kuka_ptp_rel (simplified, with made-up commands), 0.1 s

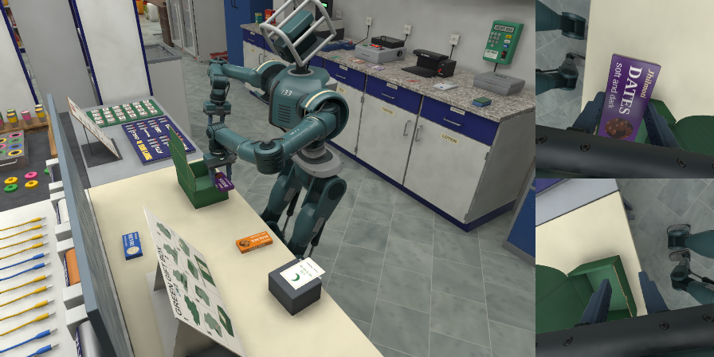R joints 91 63 -83 140 -92 93 -14, 329 -212 214, 17 -1 -99, -99 0 -17, 40. L joints 85 28 -93 108 -96 86 -6, 404 65 127, 1 -1 -100, 100 8 1, 55. Torso joints 428. Base. Camera 740 1242 906, -35 -77 -54, -91 42 -1

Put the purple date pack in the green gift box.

R: PTP_REL {A1 -0.01, A2 0.04, A3 -0.01, A4 -0.02, A5 -0.01, A6 -0.02, A7 -0.05}
L: PTP_REL {A1 -0.25, A2 -3.78, A3 0.05, A4 -2.36, A5 -0.15, A6 0.15, A7 1.42}
L: GRIP(52.4)
